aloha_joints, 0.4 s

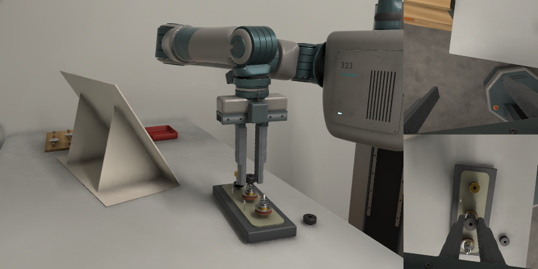R joints 99 18 -91 104 -81 90 -158, 542 -3 82, 0 0 -100, -90 44 0, 24. L joints -16 129 23 122 124 -74 41, 446 372 197, 0 0 -100, 0 -100 0, 128. Torso joints 557. Base. Camera 1051 489 361, -60 -76 -26, -79 62 -1
[-0.273, 2.252, 0.410, 2.128, 2.169, -1.287, 0.708, 1.00, 1.730, 0.309, -1.585, 1.810, -1.416, 1.565, -2.760, 0.19, 0.557, 0.000, 0.000, 0.000]

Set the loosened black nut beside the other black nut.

[-0.273, 2.252, 0.410, 2.128, 2.169, -1.288, 0.708, 1.00, 1.736, 0.308, -1.580, 1.806, -1.409, 1.571, -2.762, 0.00, 0.557, 0.000, 0.000, 0.000]
